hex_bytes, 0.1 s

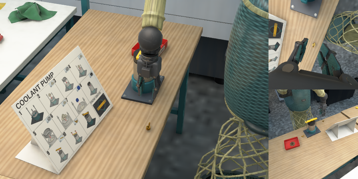R 59 966 1252, 0 100 1, 95 1 -31, 44. Camera 1131, 0 61 79, 100 0 0

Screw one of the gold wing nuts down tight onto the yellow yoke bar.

7878348FB8008008009BE
